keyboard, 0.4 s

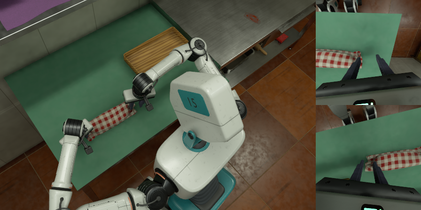R -19 1159 588, -11 99 12, -95 -6 -32, 35. L -255 1163 406, -12 98 16, -67 4 -74, 60. Base. Camera 1235, 7 89 45, 100 -7 0

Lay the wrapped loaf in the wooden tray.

R> a45 r14 s12 k6 e24 z46 L> a46 r42 s64 i1 e8 j3 z10
